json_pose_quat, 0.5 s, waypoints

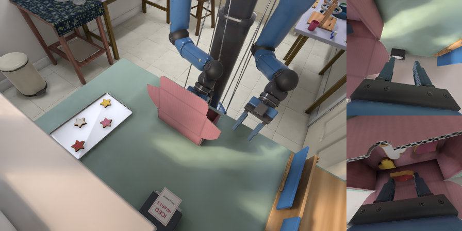R 422 5 73, 66 -15 -73, 22 98 -1, 51. L 441 233 166, 77 -21 -60, 26 96 0, 50. Base. Camera 847 145 722, -51 -23 -83, -48 88 5
{"right": {"position": [0.422, 0.005, 0.073], "rotation": [0.363, 0.101, 0.925, -0.044], "gripper": 0.051}, "left": {"position": [0.441, 0.233, 0.166], "rotation": [0.443, 0.118, 0.887, -0.060], "gripper": 0.050}, "base": [0.000, 0.000, 0.000]}

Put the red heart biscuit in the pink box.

{"right": {"position": [0.436, 0.031, 0.025], "rotation": [0.363, 0.112, 0.924, -0.045], "gripper": 0.049}}
